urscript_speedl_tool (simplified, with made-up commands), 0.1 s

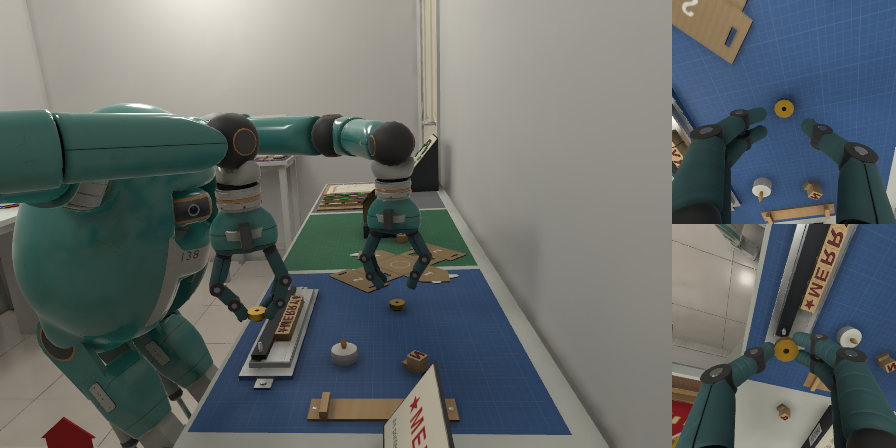R -134 285 622, 2 100 1, 97 -2 26, 19, tips 0 -18 146, 12 17 147, -12 19 147. L 84 319 780, 0 100 0, 94 0 -35, 37, tips 0 28 146, 12 -27 147, -12 -27 147. Base. Camera 379, -2 26 96, 100 6 0

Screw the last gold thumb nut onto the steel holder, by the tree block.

right: speedl(in_tool([-0.001, -0.001, 0.026, 0.00, 0.00, -0.13]), a=5)
right: rq_move(248)
right: set_thumb([0.000, 0.000, 0.000])
right: set_index([0.000, 0.000, 0.000])
right: set_middle([0.000, 0.000, 0.000])
left: speedl(in_tool([-0.001, 0.004, 0.030, 0.05, 0.00, 0.13]), a=5)
left: rq_move(179)
left: set_thumb([0.000, 0.000, 0.000])
left: set_index([0.000, 0.000, 0.000])
left: set_middle([0.000, 0.000, 0.000])
set_base([0.000, 0.000, 0.00])
